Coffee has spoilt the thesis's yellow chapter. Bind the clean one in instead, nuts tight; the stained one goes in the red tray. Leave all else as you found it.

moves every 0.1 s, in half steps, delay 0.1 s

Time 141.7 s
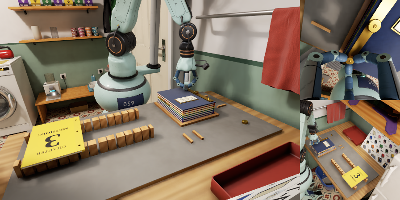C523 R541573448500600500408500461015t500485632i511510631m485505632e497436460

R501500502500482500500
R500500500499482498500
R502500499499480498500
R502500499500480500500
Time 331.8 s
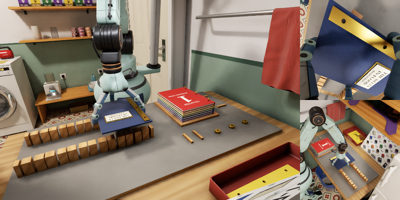C523 R469570392498600503539504408142t500422646i582542639m418541639e472438440

R500478500i455484511m546484511
hold
hold
hold
R514500509499500498500
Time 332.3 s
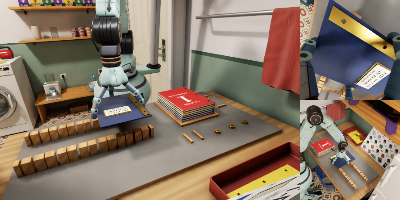C523 R469567392498600503539504408142t500422646i582542639m418541639e472436444

R532500522
R553498537
R570498546
R581498552
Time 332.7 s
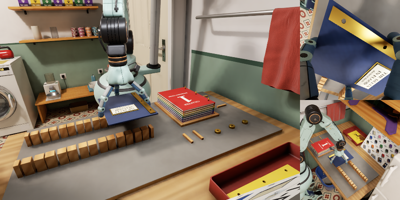C523 R476567396498600503539504408142t500422646i582542639m418541639e474435447

R583498553
R584498555501498497500
R584498555
R585498557i455485511m546485511
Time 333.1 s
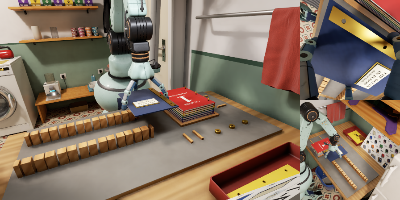C523 R494567407498600503540504408142t500422646i582542639m418542639e478433453

R584500555
R585500557
R584498555
R581498554
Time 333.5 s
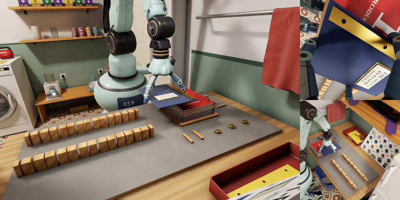C523 R512567419498600503540503408142t500423646i582542639m418542639e482433456

R576500550501498497500
R564504542
R544508530
R525516514
